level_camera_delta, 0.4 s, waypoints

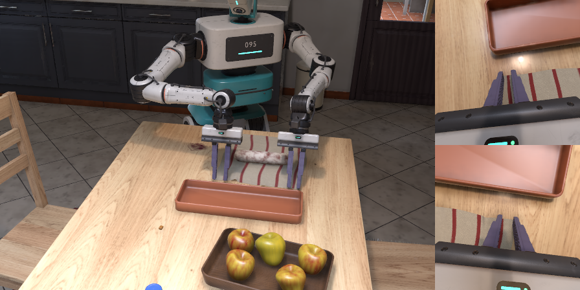R 15 851 1370, -4 97 -23, -98 0 18, 26. L 254 849 1319, -8 89 -44, -98 0 18, 19. Base. Camera 867, 0 47 88, 100 -1 0

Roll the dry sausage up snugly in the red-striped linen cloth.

R506503499500500500486 L495503501500500500489 B500500500
